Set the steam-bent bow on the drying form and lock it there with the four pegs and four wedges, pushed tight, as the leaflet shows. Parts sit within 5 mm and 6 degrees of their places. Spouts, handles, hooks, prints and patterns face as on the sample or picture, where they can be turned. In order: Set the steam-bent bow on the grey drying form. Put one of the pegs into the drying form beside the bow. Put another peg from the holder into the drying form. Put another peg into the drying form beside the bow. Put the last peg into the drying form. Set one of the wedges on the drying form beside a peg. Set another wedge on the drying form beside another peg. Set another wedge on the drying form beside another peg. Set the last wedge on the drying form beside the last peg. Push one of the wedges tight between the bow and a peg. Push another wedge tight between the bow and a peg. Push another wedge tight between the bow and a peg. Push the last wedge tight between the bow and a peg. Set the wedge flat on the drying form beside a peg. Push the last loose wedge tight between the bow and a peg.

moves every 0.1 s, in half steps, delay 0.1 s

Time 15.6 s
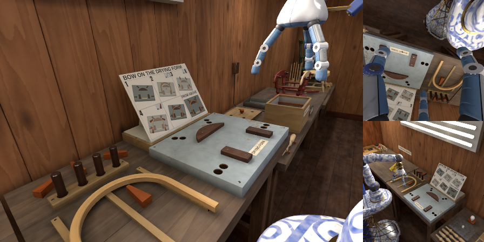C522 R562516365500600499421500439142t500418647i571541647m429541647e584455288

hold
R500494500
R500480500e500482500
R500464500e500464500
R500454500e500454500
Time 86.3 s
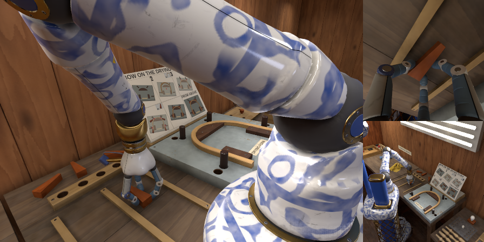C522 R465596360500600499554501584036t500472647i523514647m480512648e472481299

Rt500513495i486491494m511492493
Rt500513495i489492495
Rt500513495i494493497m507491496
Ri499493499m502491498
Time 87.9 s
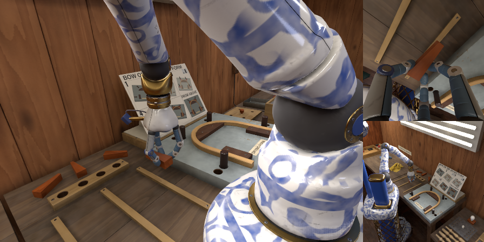C522 R487571372499600499553502585025t500472647i514509644m487510645e486461308

R613496564e514490587
R613496566498498500500e515494592
R611494563
R613494566
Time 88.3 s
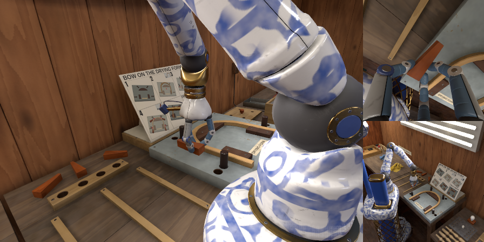C522 R511570385498600497552503585025t500472647i515509644m487510645e490459328

R613494566500498498500
R611494563e535512595
R609494563498498500500e535518595
R611496563e543522594
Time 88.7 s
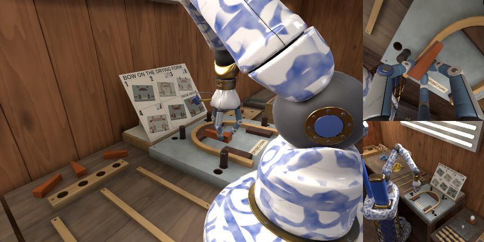C522 R535569399497600497551504586025t500472647i515509644m487510645e498461349

R611496563500498500500t500516494m498491498e552524590
R611494563500498500500e557528585
R611494563e561532581
R609496563500498500500e568536576
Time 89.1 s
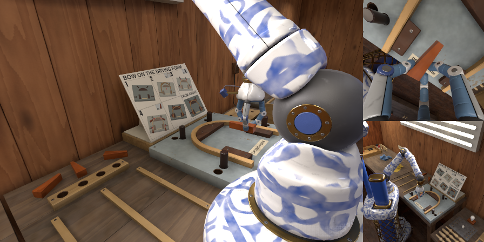C522 R558568413497600495550506587025t500472647i515509644m487510644e511467368

R609494561e573538571
R611494563500498500500
R607496563
R600504557500498500500
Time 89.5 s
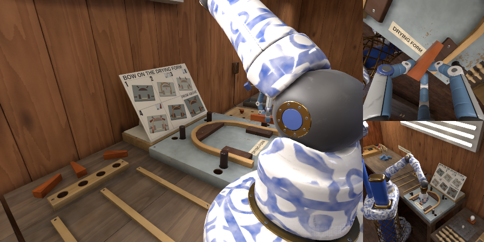C522 R582567426496600494548507587025t500472647i515509644m487510644e528476383

R587516549
R561540535
R537556520
R515554509e513536518
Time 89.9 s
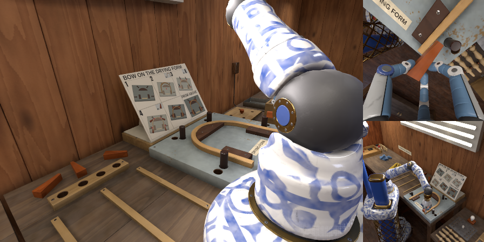C522 R598573435496600493548508588025t500472647i515509644m487510644e542486390

R502538502
R498520500
R498506500
hold
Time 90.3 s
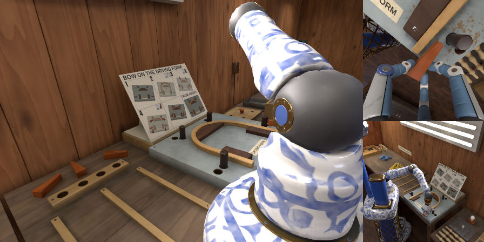C522 R599579436496600494548507588025t500472647i515509644m487510644e542489392

hold
hold
R498508502502498502500
R496516501505496505500
R496524501505494505500
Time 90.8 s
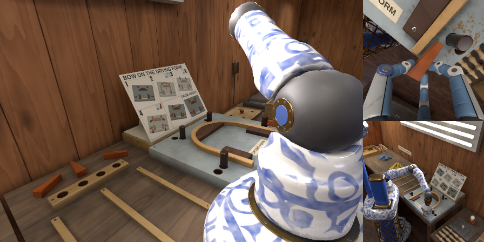C522 R599581436495600495547507588025t500472647i515509644m487510644e542489392

R496528499
R498524500
R498514500
R498506500
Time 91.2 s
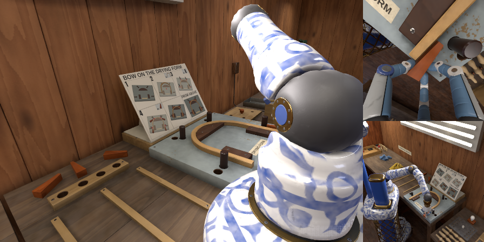C522 R598586436494600497545506589025t500472647i515509644m487510644e543491393

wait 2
R500500500t500508498i501497500m499497500
Rt500499500i500500501m500500501
Ri501500500m499500500
Rt500499500i502500500m498500500
Rt500499500i503501500m497501500
Rt500498500i503501500m496501500
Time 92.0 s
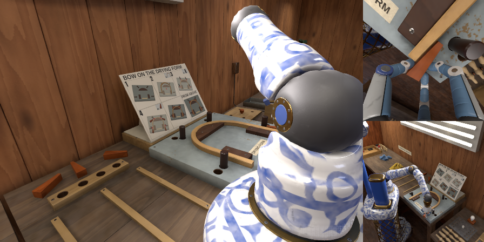C522 R598586436494600497545506589029t500469647i516511645m486511644e543491393

Rt500497499i504501500m496501500
R500498500i503501500m497501500
R500496500t500500499i506503501m493503501
R500484500t500499500i508504501m491504502
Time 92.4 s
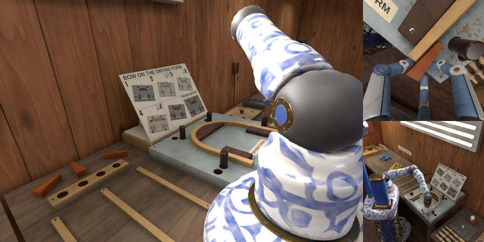C522 R598586436494600497545506589036t500467646i520512645m482512644e543491392

R498470500t500501500i507504501m492503501
R487456496m494502501
R469452493500500498500i503501501
R437466487503502496500e439464478
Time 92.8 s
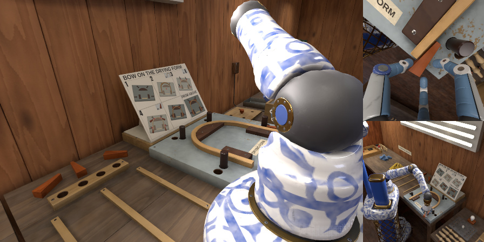C522 R597579435494600497545505589047t500467646i527516646m473516646e540485390

R406486480e418464470
R385496474502502498500e411462461
R377498471502504498500e411464452
R375500471502504498500e412468447
